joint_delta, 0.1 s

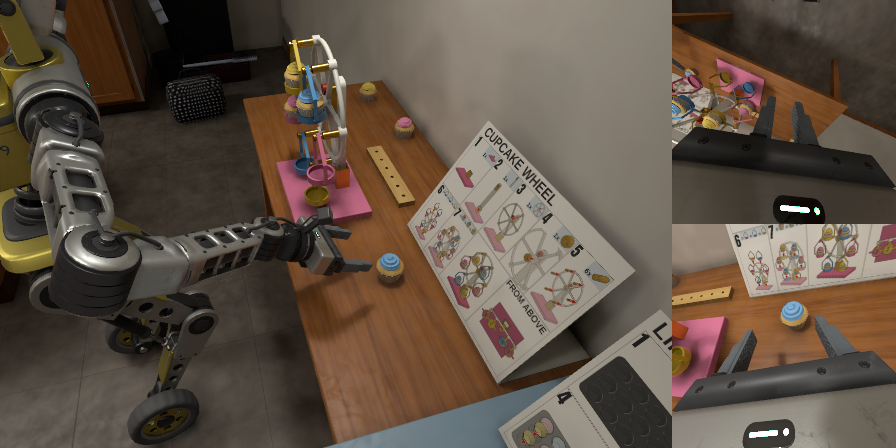R joints 57 95 -89 116 -1 -26 95, 456 -449 102, 85 -8 -52, -10 -99 -2, 82. L joints 140 67 -98 122 -53 90 -128, 318 202 372, 18 -29 -94, 18 95 -26, 24. Torso joints 340. Base. Camera 117 -960 768, 36 62 -70, 86 -50 0

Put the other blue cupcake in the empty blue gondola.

R487459512446568496441500 B500500500
